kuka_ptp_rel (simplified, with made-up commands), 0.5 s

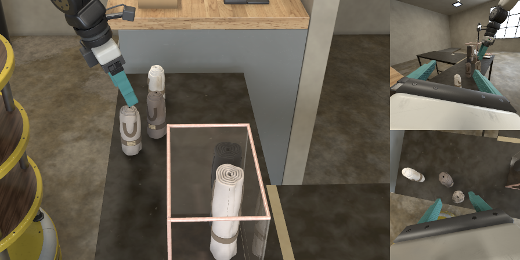R joints -23 27 -32 120 37 23 119, 591 -159 170, 30 13 -95, 40 -92 0, 80. L joints 47 38 6 123 80 78 -3, 547 220 238, 59 -81 -7, -78 -55 -29, 110. Camera 694 -1105 770, 5 80 -60, 100 -5 2

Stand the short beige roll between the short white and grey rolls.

R: PTP_REL {A1 2.13, A2 -0.31, A3 1.07, A4 1.27, A5 0.66, A6 -0.85, A7 -2.88}
